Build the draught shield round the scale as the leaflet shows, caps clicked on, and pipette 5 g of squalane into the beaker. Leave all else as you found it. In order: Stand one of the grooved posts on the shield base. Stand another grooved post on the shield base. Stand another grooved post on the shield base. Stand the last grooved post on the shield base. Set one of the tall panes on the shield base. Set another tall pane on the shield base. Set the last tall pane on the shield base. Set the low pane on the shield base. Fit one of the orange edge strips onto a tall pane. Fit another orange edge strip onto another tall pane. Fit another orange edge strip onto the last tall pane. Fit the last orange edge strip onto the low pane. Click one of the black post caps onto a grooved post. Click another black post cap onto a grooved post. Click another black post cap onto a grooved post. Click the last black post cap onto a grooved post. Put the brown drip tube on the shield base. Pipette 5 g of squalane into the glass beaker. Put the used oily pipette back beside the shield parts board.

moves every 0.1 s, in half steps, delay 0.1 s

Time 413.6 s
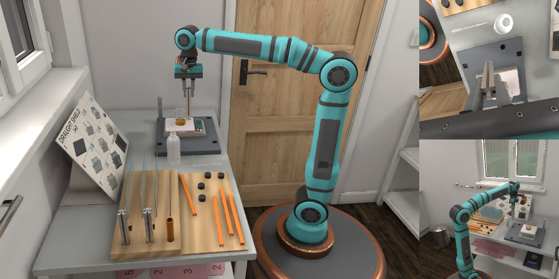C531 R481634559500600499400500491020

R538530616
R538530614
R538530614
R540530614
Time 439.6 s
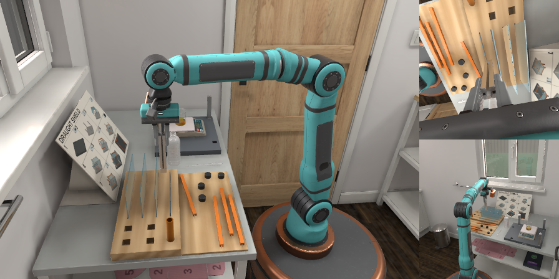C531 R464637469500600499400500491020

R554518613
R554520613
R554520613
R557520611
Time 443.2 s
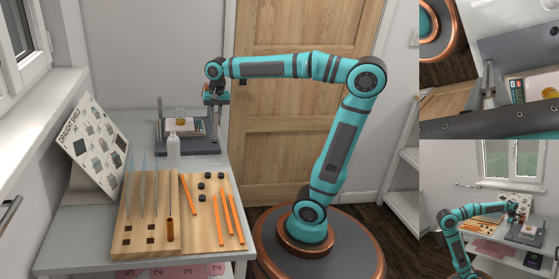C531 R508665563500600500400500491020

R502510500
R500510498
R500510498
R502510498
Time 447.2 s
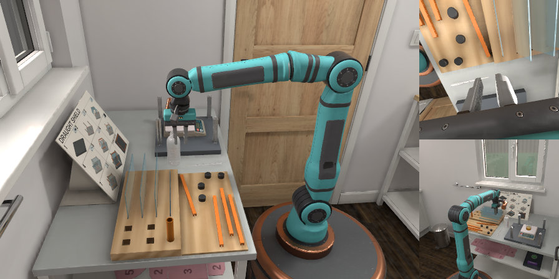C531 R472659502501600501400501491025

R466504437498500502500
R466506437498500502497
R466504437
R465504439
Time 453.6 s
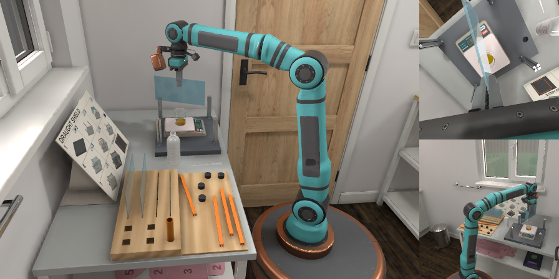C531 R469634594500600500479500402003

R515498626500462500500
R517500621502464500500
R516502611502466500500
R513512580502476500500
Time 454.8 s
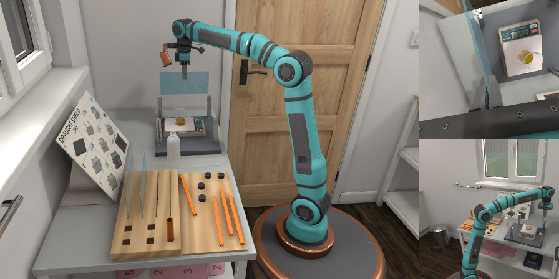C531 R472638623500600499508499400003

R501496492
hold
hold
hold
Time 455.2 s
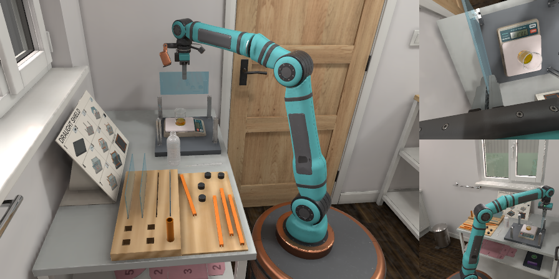C531 R472638623500600499508499400003

hold
R502500498
R502504498
R500508498
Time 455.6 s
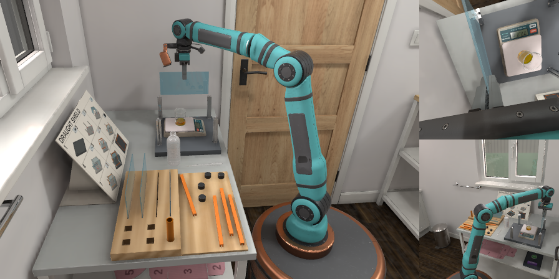C531 R472638623500600499508499400003

R500508498
R500508498
R502508498
R502508496
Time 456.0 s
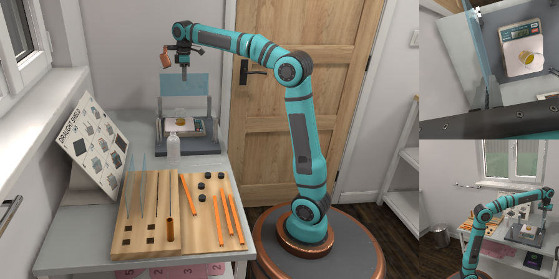C531 R472641623500600500508499400003

R502508496
R500508496
R500508498
hold
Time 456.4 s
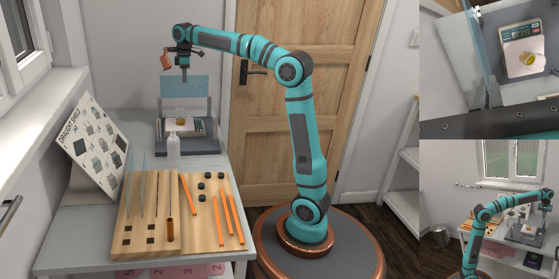C531 R472643623500600499508499400003

R502500498
hold
hold
hold
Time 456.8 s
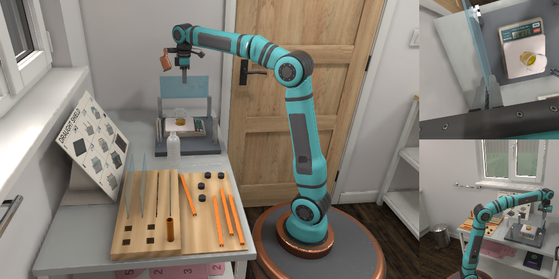C531 R472643623500600499508499400003

R500516496
R500536496
R502556498
R502564498
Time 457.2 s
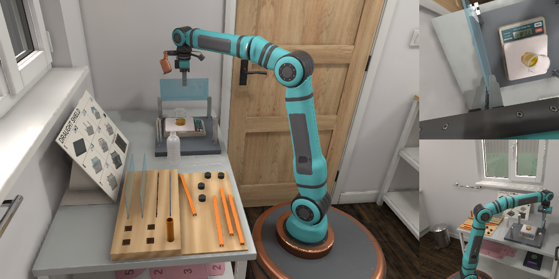C531 R472649623500600500508500400003

R502568498
R500570496
R500568496
R500564496
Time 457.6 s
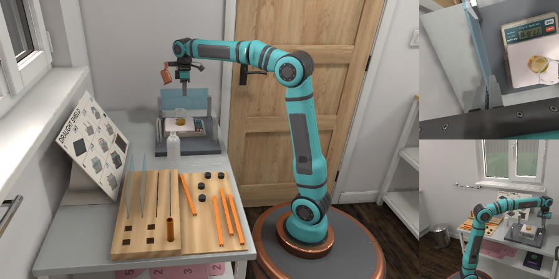C531 R472663623500600500508500400003

R502550498
R502536498
R502520498
R502512496
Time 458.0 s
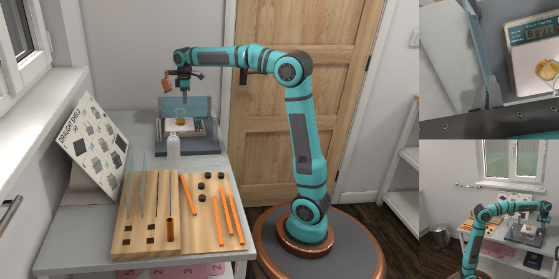C531 R472671623500600500508499400003

hold
R500500498
hold
hold
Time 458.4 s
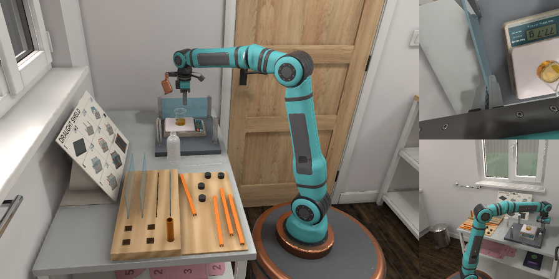C531 R472672623500600499508499400003

R500498498502500500518
hold
hold
R502496498500500500500
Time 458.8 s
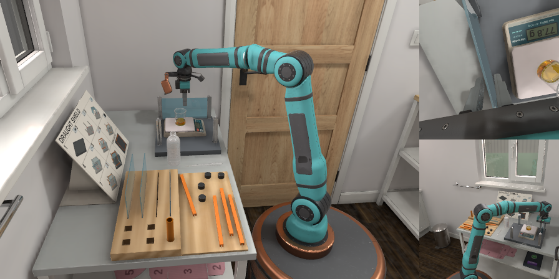C531 R472672623500600500508500400021

hold
hold
hold
R500478496
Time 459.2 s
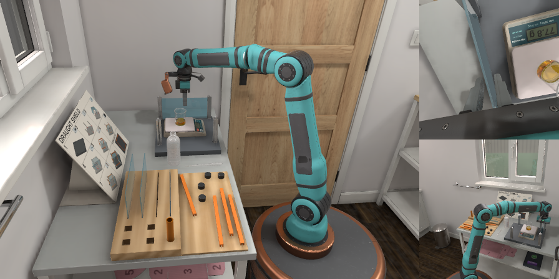C531 R472672623500600500508500400021

R501456494
R498432478500506500500
R494424457500512500500
R486440423500522500500
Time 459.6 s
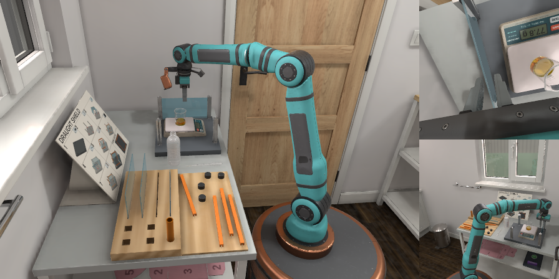C531 R472664621500600500506500400021

R481468395500530500500
R478488376500536500500
R477494371500536500500
R477496372500536500500
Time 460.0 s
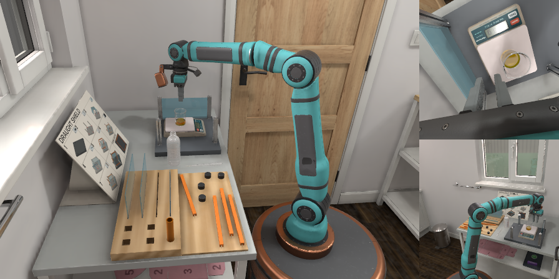C531 R468658602500600500487500401021

R477496372500536500500
R478496374500538500500
R479494373498538501500
R478494372498538501500
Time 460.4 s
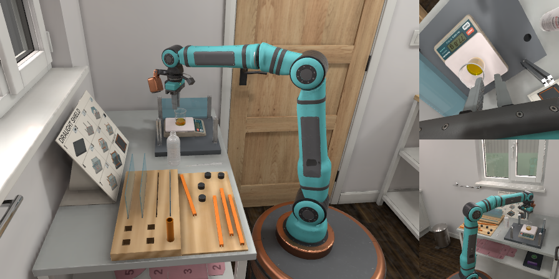C531 R463658578500600501464501407021

R478494372498536501500
R477494373498536501500
R477496375498536501500
R477496374500538500500
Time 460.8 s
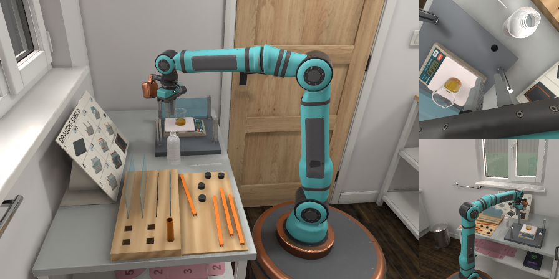C531 R459657555500600500443500418021

R479496374500538500500
R477496373498536501500
R478498375499536501500
R479500376499536501500
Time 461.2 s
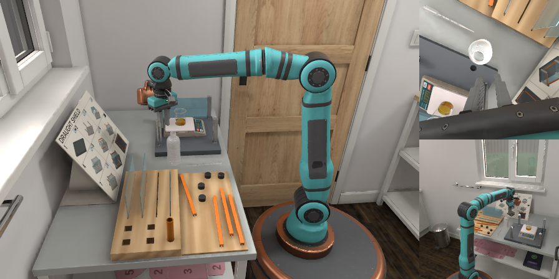C531 R454657529500600500423500436021

R480500381500536500500
R481502391500532500500
R483506405497528501500
R486506418497524501500
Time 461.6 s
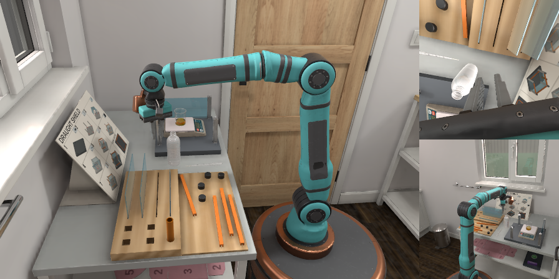C531 R450658510500600501412501452021

R489506426497522501500
R488506428500522500500
R487506429500522500500
R487506428500520500500
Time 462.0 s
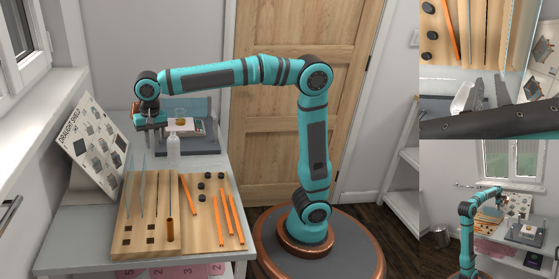C531 R448659496500600501406500465021

R489506430497520501500
R489506429497520501500
R489504428500522500500
R489506427500522500500
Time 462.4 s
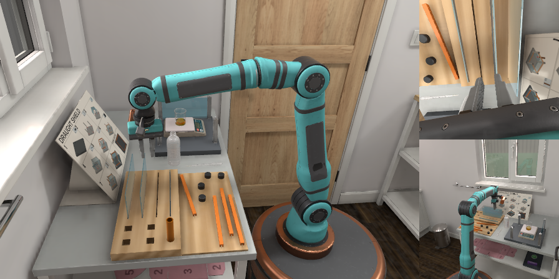C531 R445661482500600500402500478021

R490506432500520500500
R493504448498516502500
R495500465498510500500
R500500484
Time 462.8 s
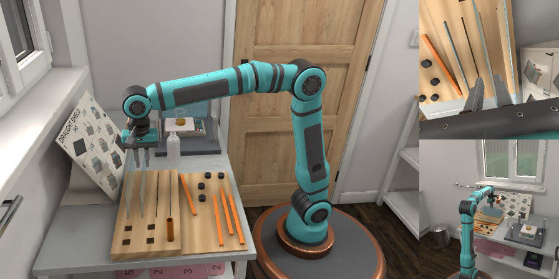C531 R443662471500600500401500490021

R501498494500502500500
hold
hold
hold
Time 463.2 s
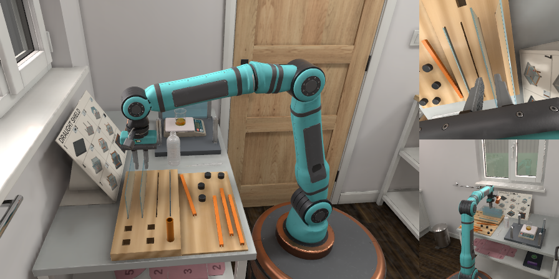C531 R442663469500600500400500492021

hold
hold
R504498502
R504498504
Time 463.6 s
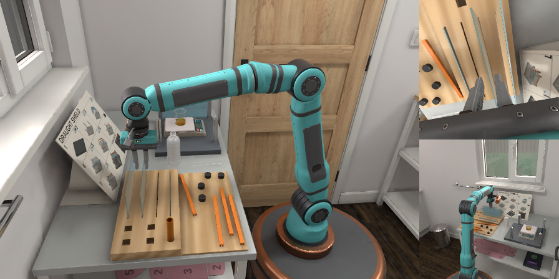C531 R442663469500600500400500492021

hold
hold
hold
R504514502
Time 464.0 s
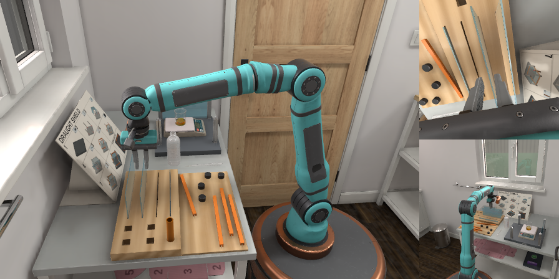C531 R443663469500600500400500491021

R504532502
R502550502
R502556502
R502550500
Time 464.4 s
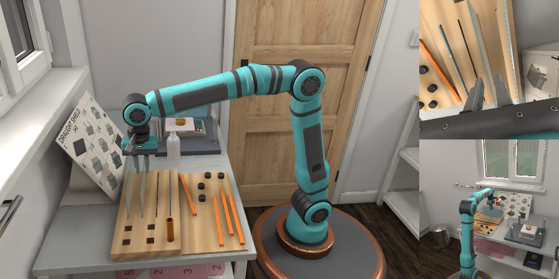C531 R443669470500600500400500491021

R504536500
R504518500
hold
hold
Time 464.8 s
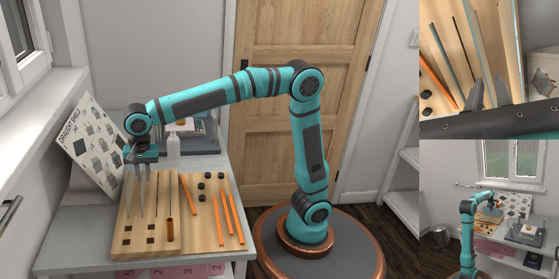C531 R443676470500600500400500491021

R502496502500500500480
hold
hold
hold
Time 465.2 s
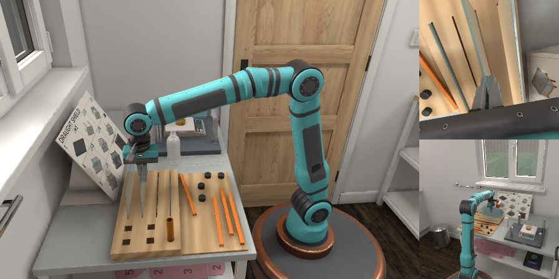C531 R443676470500600500400500491003

hold
hold
R502478500
R502458502
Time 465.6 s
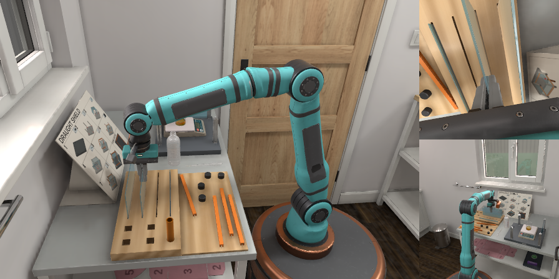C531 R443676470500600500400500491003

R503430512
R503412530
R503412558
R503424585
